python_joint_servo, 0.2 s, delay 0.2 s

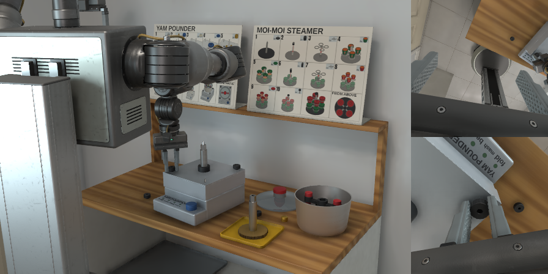R joints 84 6 -108 93 -72 -7 143, 468 -51 142, 0 -1 -100, -57 82 -1, 23. L joints 142 17 -139 72 -84 55 125, 559 296 590, 0 0 -100, 0 -100 0, 110. Torso joints 928. Camera -965 -808 703, 88 39 -27, 39 -92 -3
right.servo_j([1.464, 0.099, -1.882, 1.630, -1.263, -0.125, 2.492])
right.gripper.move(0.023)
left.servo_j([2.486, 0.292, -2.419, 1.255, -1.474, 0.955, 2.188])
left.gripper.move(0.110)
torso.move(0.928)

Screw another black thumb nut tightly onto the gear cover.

right.servo_j([1.460, 0.102, -1.873, 1.634, -1.265, -0.134, 2.679])
right.gripper.move(0.034)
left.servo_j([2.486, 0.288, -2.423, 1.250, -1.476, 0.960, 2.184])
torso.move(0.927)
